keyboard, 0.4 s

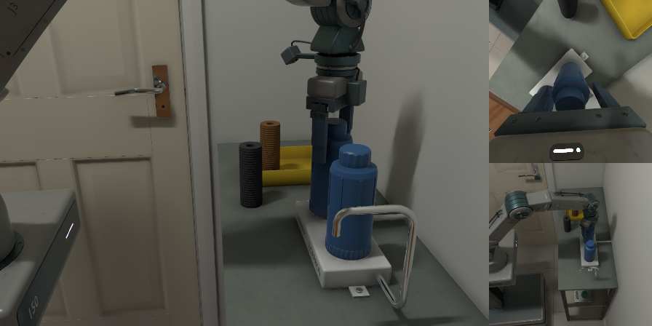R 142 244 680, 0 100 -1, 58 1 82, 86. Base. Camera 1260, -1 37 93, 100 2 0

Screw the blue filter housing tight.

> q47
